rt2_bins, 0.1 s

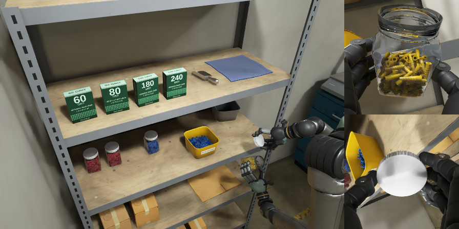R 460 79 129, 66 34 -67, -39 -61 -69, 62, tips 0 -40 145, 23 31 146, 0 40 147, -23 33 147. L 444 114 -20, 86 -16 49, -1 -96 -29, 62, tips 0 44 145, 23 -36 147, 0 -36 147, -23 -36 147. Camera -202 879 957, 74 -35 -58, -43 -90 0

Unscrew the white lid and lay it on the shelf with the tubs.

0 136 127 125 151 143 105 159 128 128 128 128 128 128 128 128 128 128 128 128 128 128 128 128 128 128 159 128 128 128 128 128 128 128 128 128 128 128 128
